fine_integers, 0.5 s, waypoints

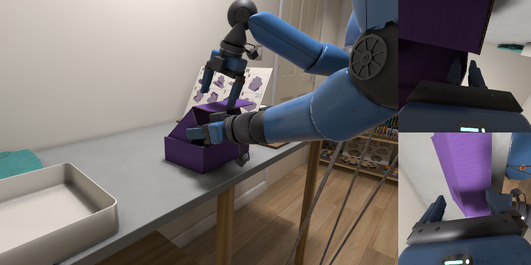R 426 24 211, 32 0 -95, -95 1 -32, 94. L 439 110 115, 97 1 -24, -2 100 -2, 22. Base. Camera -21 600 311, 64 -71 -28, -74 -67 0
42596,2402,21060,-20357,20515,-3402,9400,43874,11026,11542,-357,18177,-70,2220,0,0,0

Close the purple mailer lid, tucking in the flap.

42621,2402,21076,-20354,20499,-3431,9400,39077,11119,17645,662,16666,-478,4020,11,1,0
